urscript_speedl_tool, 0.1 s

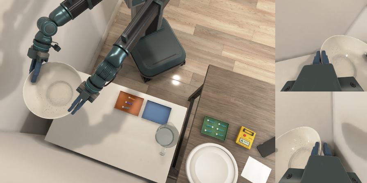R -462 859 284, -41 51 -75, -74 29 60, 16. L -275 859 142, -65 52 -56, -74 -30 60, 7. Camera 1203, 0 97 25, 100 0 0

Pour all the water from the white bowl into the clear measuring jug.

speedl(in_tool([-0.058, 0.021, 0.042, 0.00, 0.00, 0.00]), a=5) # right
rq_move(255) # right
speedl(in_tool([-0.061, -0.019, 0.039, 0.00, 0.00, 0.00]), a=5) # left
rq_move(255) # left
